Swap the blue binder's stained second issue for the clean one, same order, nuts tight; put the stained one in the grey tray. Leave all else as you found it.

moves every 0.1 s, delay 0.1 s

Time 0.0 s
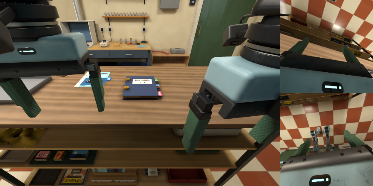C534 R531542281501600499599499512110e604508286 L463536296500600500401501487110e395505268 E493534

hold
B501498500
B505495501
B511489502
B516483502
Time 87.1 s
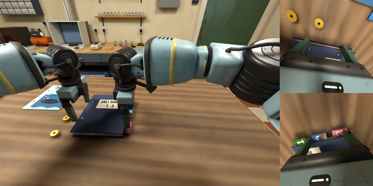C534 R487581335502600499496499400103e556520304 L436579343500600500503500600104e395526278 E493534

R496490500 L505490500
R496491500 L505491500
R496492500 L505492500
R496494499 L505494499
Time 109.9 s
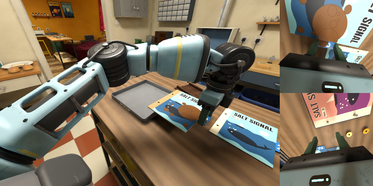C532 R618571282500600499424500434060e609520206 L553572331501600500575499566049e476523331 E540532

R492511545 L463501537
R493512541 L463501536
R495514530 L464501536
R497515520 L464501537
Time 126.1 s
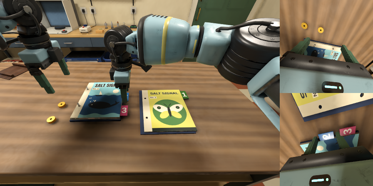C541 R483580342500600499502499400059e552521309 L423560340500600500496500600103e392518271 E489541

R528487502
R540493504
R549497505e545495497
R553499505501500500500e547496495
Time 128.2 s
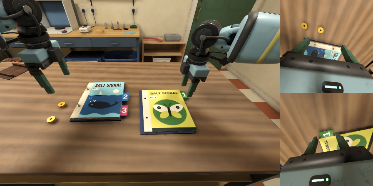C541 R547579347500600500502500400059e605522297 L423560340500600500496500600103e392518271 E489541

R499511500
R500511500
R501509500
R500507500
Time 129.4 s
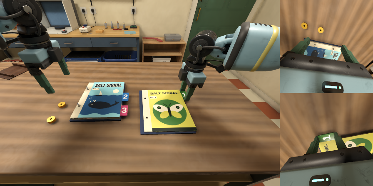C541 R547585347500600500502500400049e606524298 L423560340500600500496500600103e392518271 E489541

R500500500500500500490
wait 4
R500496500
R500491500
R499483500
R499477499
R499473499
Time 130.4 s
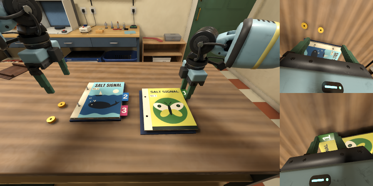C541 R547581347501600500502500400049e605523298 L423560340500600500496500600103e392518271 E489541

R499473500e497486497
R494475501
R487479502
R474487505
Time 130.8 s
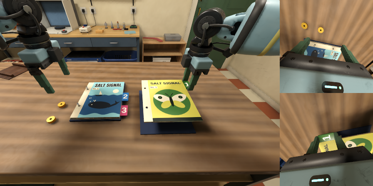C541 R545569347500600500502500400049e602517298 L423560340500600500496500600103e392518271 E489541

R463493507499500501500
R455497509
R452499510
R451500510
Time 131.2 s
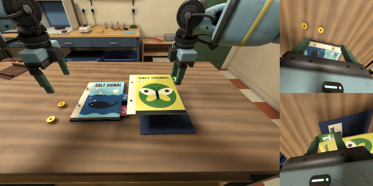C541 R529566351500600499502499400049e586515304 L423560340500600500496500600103e392518271 E489541

R451500509e453496510
R451500509e451499508
R451499510e448502506
R451501510
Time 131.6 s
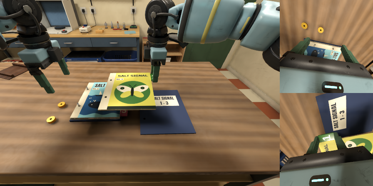C541 R510566355500600499502499400049e570515307 L423560340500600500496500600103e392518271 E489541

R453500509
R458501508
R465502507500499500500
R476505505
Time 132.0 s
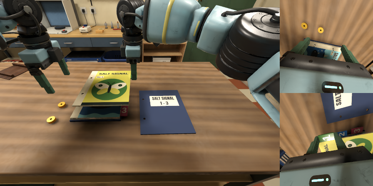C541 R488567359500600499502499400049e541520307 L423560340500600500496500600103e392518271 E489541

R487506503
R496505501
R500503500
hold
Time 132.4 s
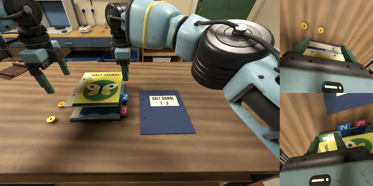C541 R483569360501600499503499400049e536522306 L423560340500600500496500600103e392518271 E489541

R500500501500500501500
hold
hold
R500503499
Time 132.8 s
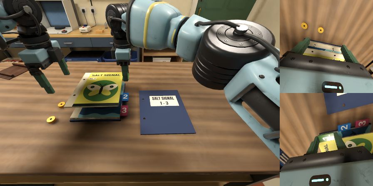C541 R483569360500600500503499400049e536522306 L423560340500600500496500600103e392518271 E489541

R500507498
R500511498500501500500
R500513498
R500512498499501501500
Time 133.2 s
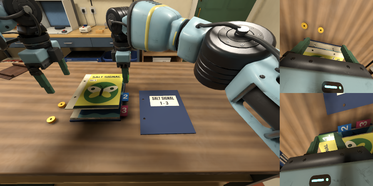C541 R483573360500600500502500400049e538523307 L423560340500600500496500600103e392518271 E489541

R500510499
R500507500
R500506500500500500500
R500505500
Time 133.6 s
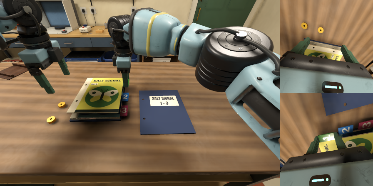C541 R483577360500600499501499400049e540525308 L423560340500600500496500600103e392518271 E489541

R500506500
R500507500
R500508500
R500506500
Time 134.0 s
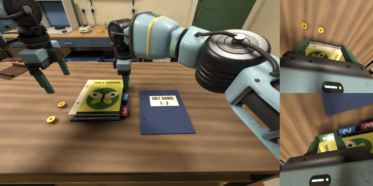C541 R483580360500600499501499400049e540526308 L423560340500600500496500600103e392518271 E489541

R500504500
hold
hold
hold
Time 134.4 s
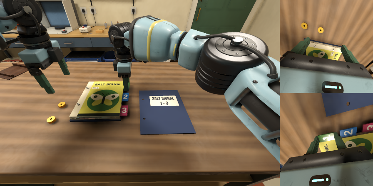C541 R483582360500600499501499400049e540527308 L423560340500600500496500600103e392518271 E489541

R499500500500500500510
hold
hold
hold
R501498500
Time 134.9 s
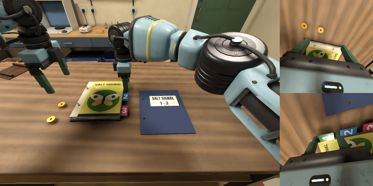C541 R483582360500600500502500400059e540527308 L423560340500600500496500600103e392518271 E489541

R501494500
R502489499 L504501499
R506485497 L510502498
R516485493 L521504497
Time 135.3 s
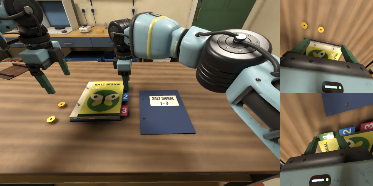C541 R484577359500600500502500400059e542524308 L425560340500600500496500600103e393519272 E489541

R528489488 L534505495
R538494483 L544507493
R544498480500500500500e558486499 L548508492
R546499479 L549508491
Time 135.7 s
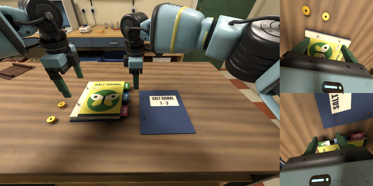C541 R496574353500600500501500400059e556520309 L439563338500600500496500600103e396519274 E489541

R548500478 L550508491
R548501478 L550508492e526496511
R548501478 L550509492
R548500478 L550508491500501500500
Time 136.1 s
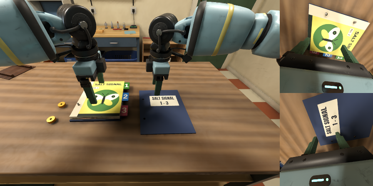C541 R517574343500600500501500400059e581516306 L461566334500600500496500600103e406518279 E489541

R547500479 L549509491
R547501479500500499500 L548509492
R545502480e542502476 L546510493
R537506483 L537512494
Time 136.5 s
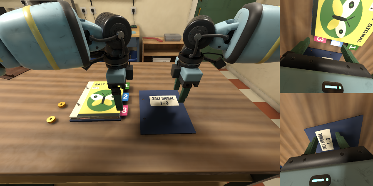C541 R537574334500600501502501400059e602518298 L483570330499600500497500600103e420518284 E489541

R525511488 L525516496
R514513494 L513516498
R506511499500500500500 L505512500
R501508500 L501508500
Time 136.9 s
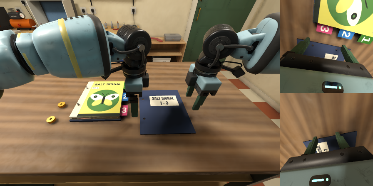C541 R547579329500600501502501400059e614521291 L492577329500600500497500600103e429522286 E489541

hold
hold
hold
hold
R500502497 L500502500
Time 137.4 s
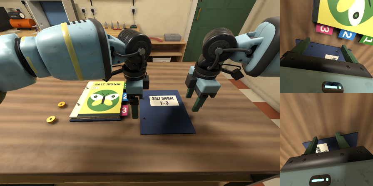C541 R547580329500600500502500400059e614521291 L492578329500600500497500600103e429522286 E489541

R499504493500500500540 L500504500
R498507488499499500540 L501507501
R498509486499499500540 L502508501
R498510488499500500528 L502509501
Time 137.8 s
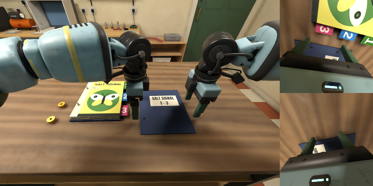C541 R546583325500600500502500400090e615522290 L493581329500600500497500600103e429524287 E489541

R499510492 L501509501
R499508496 L500508500
R499505499 L501505500
R499502500 L501502500
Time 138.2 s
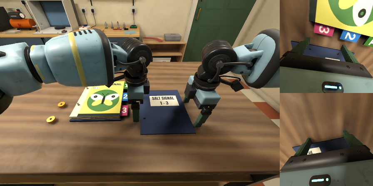C541 R546586323500600499502499400104e615524291 L493584329500600500497500600103e429525287 E489541

R498502501 L502501500
R496502500 L504501500
R495502500 L505501500
R495502500 L504501500
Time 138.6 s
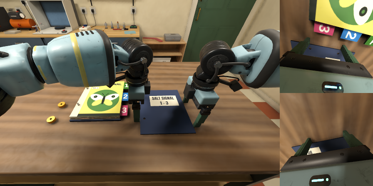C541 R545586323501600499502499400104e614524291 L494584330499600500497500600103e430525287 E489541

R496501500 L504500500
R496499500 L504498500
R496496500 L504495500
R496491500 L504491500
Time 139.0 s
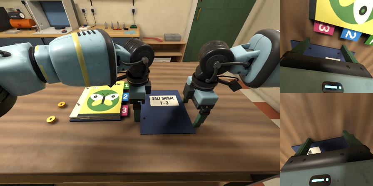C541 R545585323501600499502499400104e614523291 L494583330498600500497500600104e431525287 E489541

R496486500 L504486499
R496480500e498489498 L504481499
R496477500 L504478499500499498500
R496480500 L504480499
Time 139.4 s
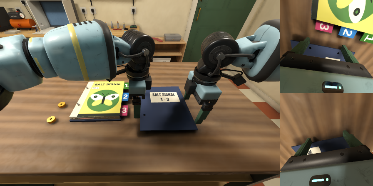C541 R545580323502600499502499400104e614521291 L494577330498600500497500600104e431523287 E489541

R496485500 L504485500
Re499501501
R496496500 L504496500
hold
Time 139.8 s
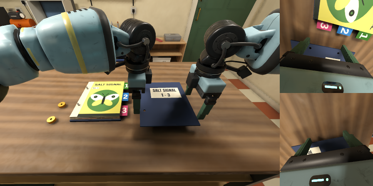C541 R545575323502600499502499400104e613519291 L494573330499600500497500600104e432520286 E489541

hold
R494498500 L502499500
R490498501 L498499501
R484498502 L492498502
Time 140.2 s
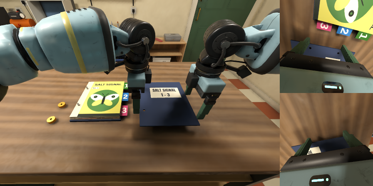C541 R544575323502600499502499400104e613520291 L493572330499600500497500600104e431520286 E489541

R479498503 L487497502
R474497504 L482497503
R469496505 L478497505
R466496505 L475497505
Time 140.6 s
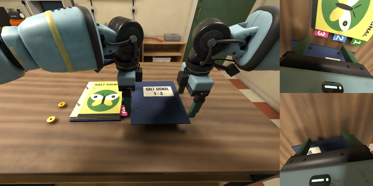C541 R537574325502600499502499400104e608518295 L485572331499600500497500600103e426520285 E489541

R465496505 L473496505
R464496505e471492512 L473496505
R464496505 L473496505
R465496505 L473496506
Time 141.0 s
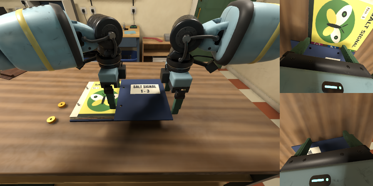C541 R524573327502600499502499400104e596516300 L472571334499600500497500600104e417520283 E489541

R465496505 L474496506
R465496505 L474496506
R464496505 L473496505
R464496504 L473496505
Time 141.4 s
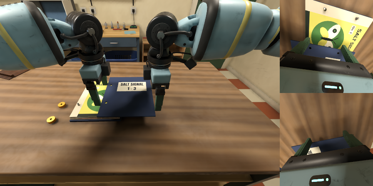C541 R509572330502600499501499400104e580514306 L457569336499600500497500600104e407520280 E489541

R464496504 L474496506
R465496504 L474497506
R464496504e468497502 L474497506
R465496504e468498501 L474496506
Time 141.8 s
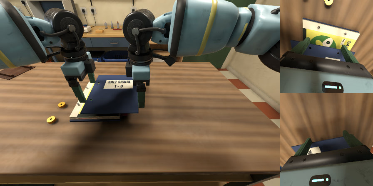C541 R498571332502600499501499400104e570514307 L446568339499600500498500600104e402521278 E489541

R467496504e470499500 L476496505
R471497503 L480497505
R475497502 L485497504
R481498501 L491498503
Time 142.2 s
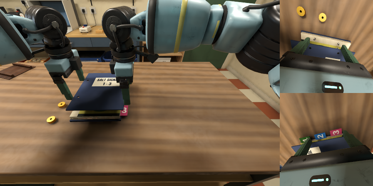C541 R486569335502600499501499400104e556514307 L434567341499600500498500600104e396521275 E489541

R486498500 L495498502
hold
hold
hold
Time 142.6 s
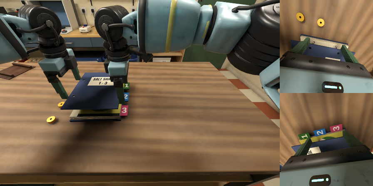C541 R483569335502600499501499400104e553514307 L432567341499600500498500600104e396521274 E489541

R495503499 L504503500
R495507499 L504507501
R495511500 L505512501
R496513500500498502500 L505514501
R496512500 L505512500
